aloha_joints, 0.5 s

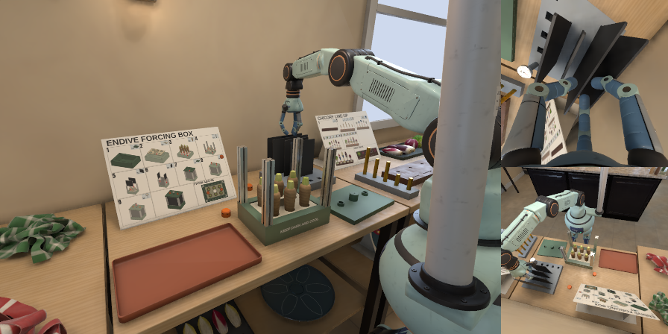R joints 14 55 34 2 84 -12, 649 -160 224, -1 0 -100, 100 -3 -1, 26, tips 0 -21 146, 18 10 147, -18 10 147. Torso joints 274. Base. Camera -180 585 449, 80 -50 -34, -54 -84 0
[0.241, 0.956, 0.600, 0.030, 1.463, -0.210, 0.18, 0.000, -0.021, 0.146, 0.018, 0.010, 0.147, -0.018, 0.010, 0.147, 0.274, 0.000, 0.000, 0.000]

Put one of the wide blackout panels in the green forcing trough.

[0.239, 0.991, 0.557, 0.030, 1.471, -0.206, 0.18, 0.000, -0.021, 0.146, 0.018, 0.010, 0.147, -0.018, 0.011, 0.147, 0.274, 0.000, 0.000, 0.000]
